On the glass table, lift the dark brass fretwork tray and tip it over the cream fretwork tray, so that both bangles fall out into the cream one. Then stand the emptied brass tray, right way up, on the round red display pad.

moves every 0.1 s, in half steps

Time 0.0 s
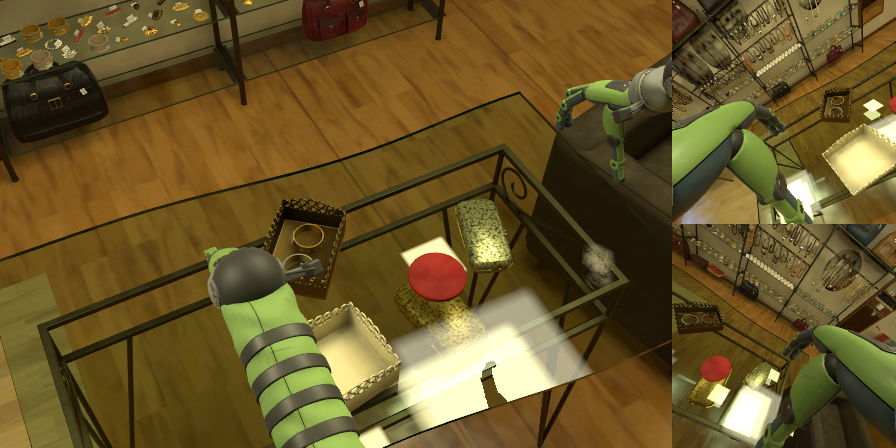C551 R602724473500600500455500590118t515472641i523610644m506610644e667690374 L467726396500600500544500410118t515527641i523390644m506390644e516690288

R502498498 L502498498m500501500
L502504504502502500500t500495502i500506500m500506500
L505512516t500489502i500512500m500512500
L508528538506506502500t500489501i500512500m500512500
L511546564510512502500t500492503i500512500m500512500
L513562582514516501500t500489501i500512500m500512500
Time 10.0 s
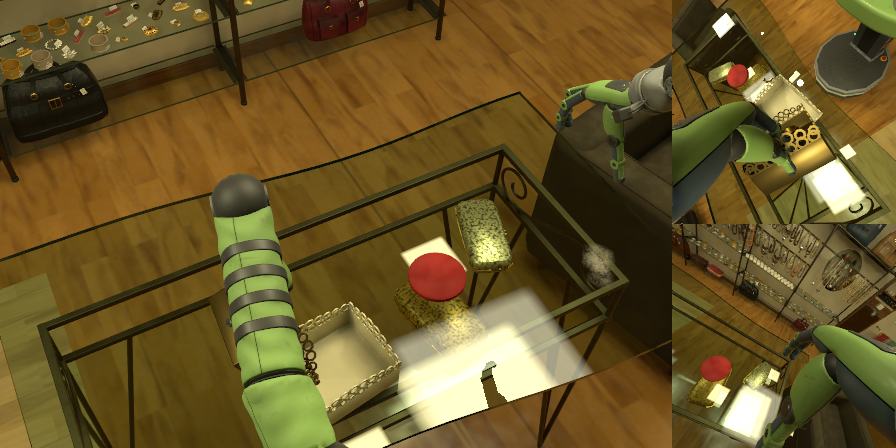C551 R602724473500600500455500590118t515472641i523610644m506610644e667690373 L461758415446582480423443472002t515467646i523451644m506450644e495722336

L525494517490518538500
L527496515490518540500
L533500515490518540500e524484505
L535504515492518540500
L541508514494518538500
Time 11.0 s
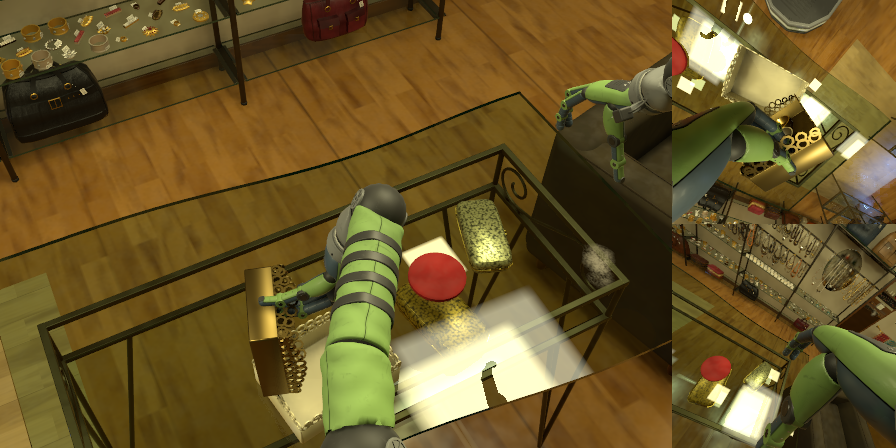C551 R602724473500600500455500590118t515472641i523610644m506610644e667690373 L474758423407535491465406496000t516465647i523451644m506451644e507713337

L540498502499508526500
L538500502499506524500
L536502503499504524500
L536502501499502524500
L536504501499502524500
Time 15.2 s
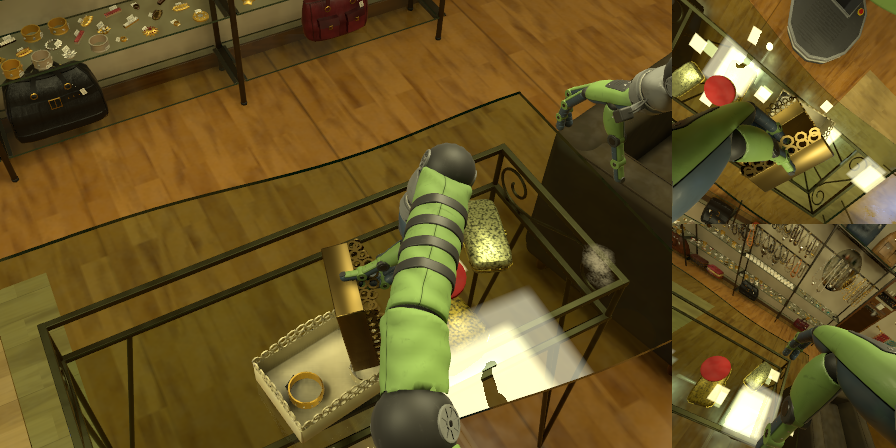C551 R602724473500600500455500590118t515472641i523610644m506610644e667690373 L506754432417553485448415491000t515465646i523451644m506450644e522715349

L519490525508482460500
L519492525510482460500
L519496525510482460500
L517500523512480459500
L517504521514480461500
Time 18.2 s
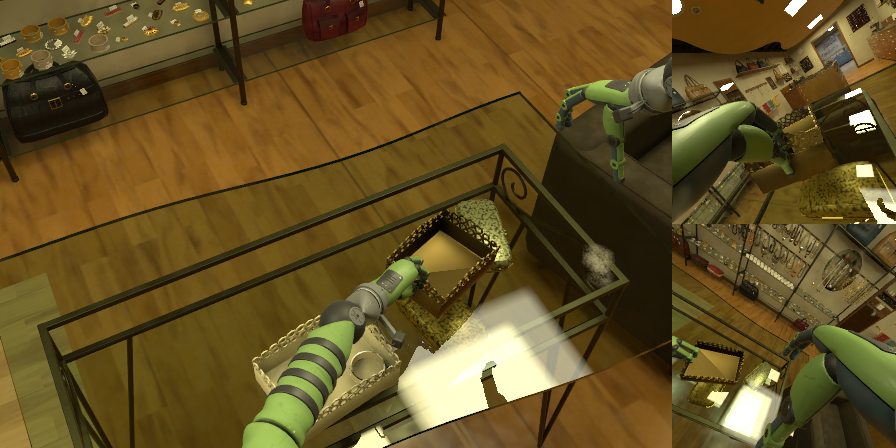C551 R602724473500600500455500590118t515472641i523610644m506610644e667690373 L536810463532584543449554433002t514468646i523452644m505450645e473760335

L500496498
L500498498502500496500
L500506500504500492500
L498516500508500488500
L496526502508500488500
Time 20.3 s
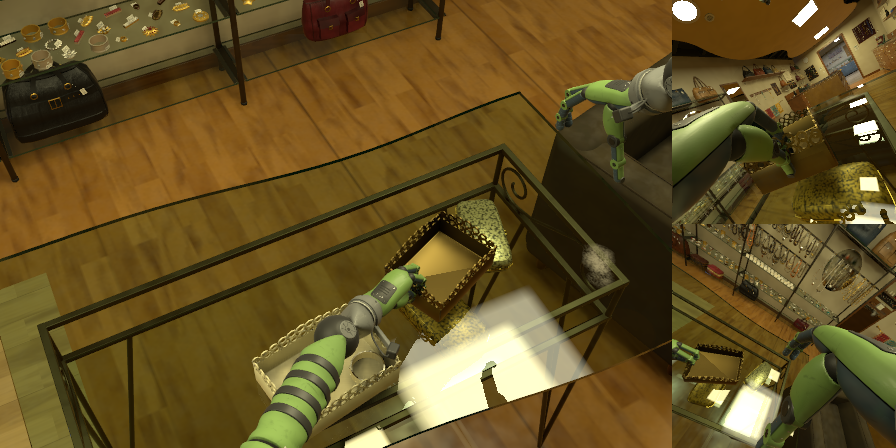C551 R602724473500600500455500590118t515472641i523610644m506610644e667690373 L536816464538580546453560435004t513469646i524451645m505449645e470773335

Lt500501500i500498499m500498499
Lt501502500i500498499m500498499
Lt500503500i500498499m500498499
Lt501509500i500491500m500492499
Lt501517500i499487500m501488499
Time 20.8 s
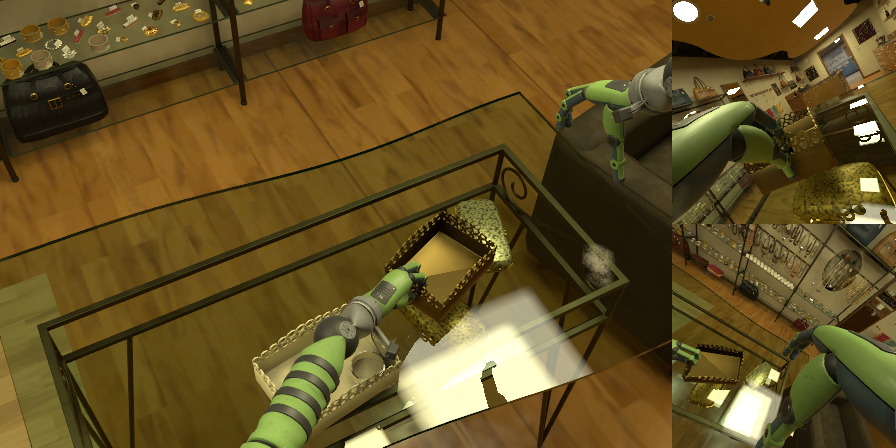C551 R602724473500600500455500590118t515472641i523610644m506610644e667690373 L536816464538580546453560435017t514475646i524443644m505442644e470774335

Lt501512500
Lt500506500i500495500m501496500
Lt499500500
Lt500499500
L502488500
L502472498
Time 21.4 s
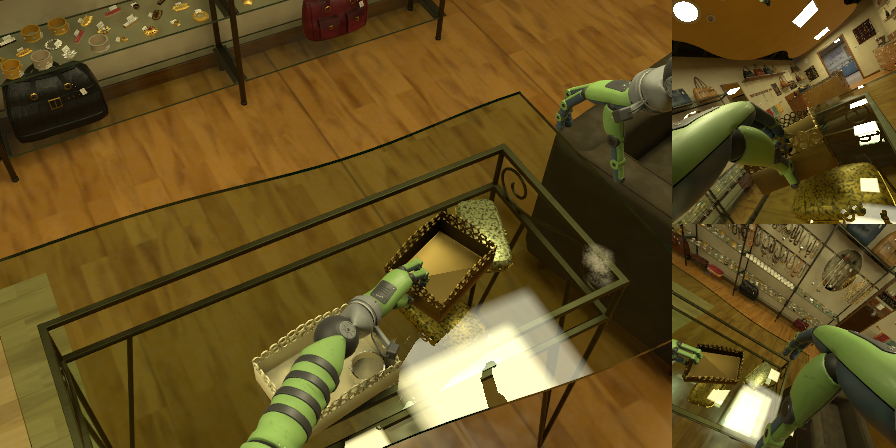C551 R602724473500600500455500590118t515472641i523610644m506610644e667690373 L536816464539580546453560435033t515483647i523435644m506435643e470774335

L502448498
L500424498
L500404496
L498394494
L491390484
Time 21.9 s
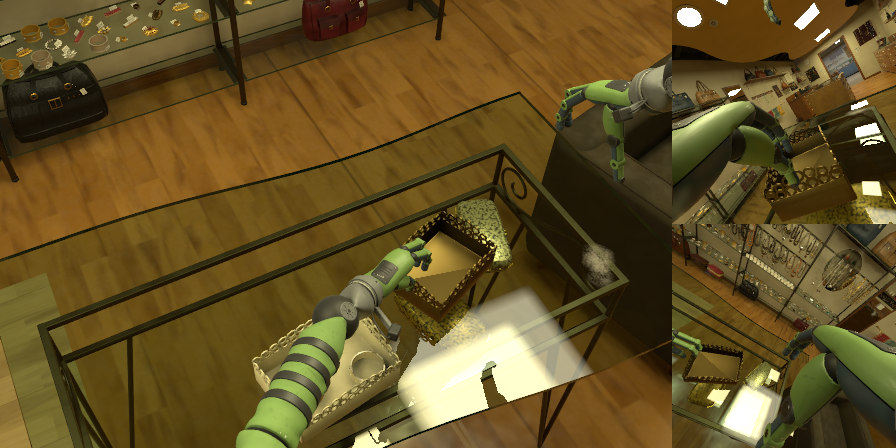C551 R602724473500600500455500590118t515472641i523610644m506610644e667690373 L536798464538580546453560435033t515483647i523435644m506435643e471762333

L479392471
L468402455
L462418445
L464440449
L472462459
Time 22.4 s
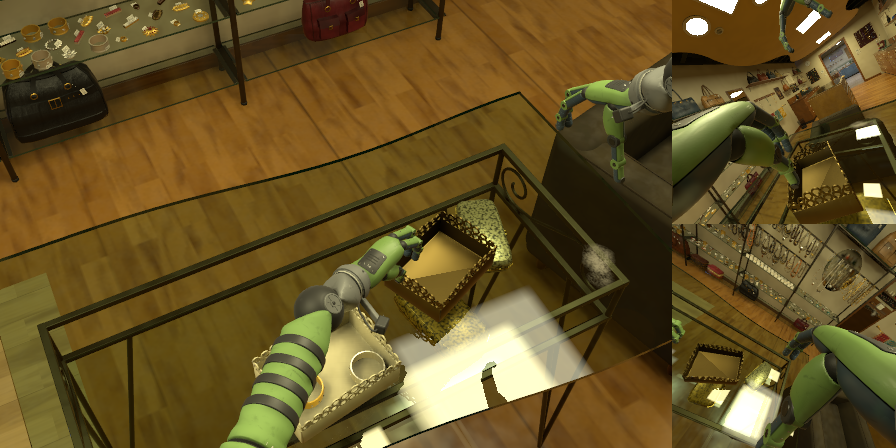C551 R602724472500600500455500590118t515472641i523610644m506610644e667690373 L529780454538580546453560435033t515482647i523435644m506435643e469750323

L481480475
L491490486
hold
hold
hold
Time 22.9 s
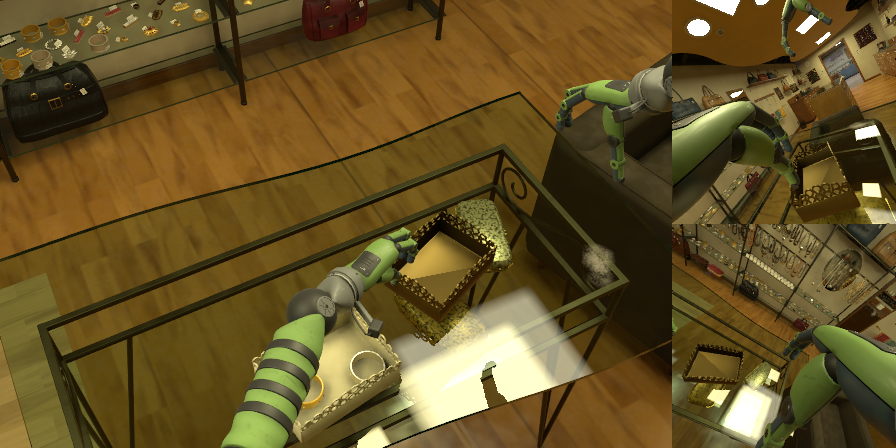C551 R602724473500600500455500590118t515472641i523610644m506610644e667690373 L527778452539580546453560435033t515482647i523435644m506435643e468749320

hold
hold
hold
hold
hold
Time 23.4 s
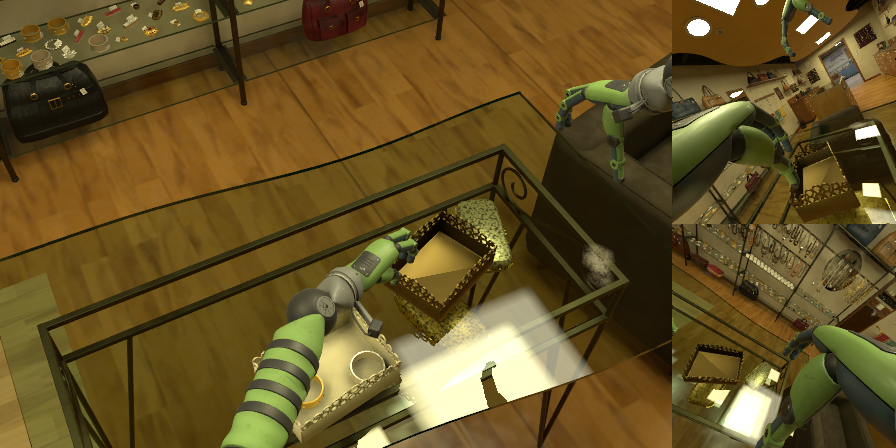C551 R602724473500600500455500589118t515472641i523610644m506610644e667690373 L527778452539580546453560435033t515482647i523435644m506435643e468749320

done
